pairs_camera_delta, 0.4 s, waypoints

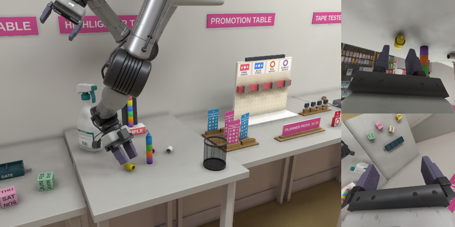R -383 -293 1002, -46 86 -24, -83 -51 -24, 94. L -148 152 1020, 48 88 -2, 55 -29 78, 38. Base. Camera 536, 0 -94 -34

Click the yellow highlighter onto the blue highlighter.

R: position x=+0 y=+0 z=-1 | L: position x=+12 y=+25 z=+2 rotation rx=+0.0 ry=-0.3 rz=+0.4 | base forward=+0 left=+0 turn_left=+0.0
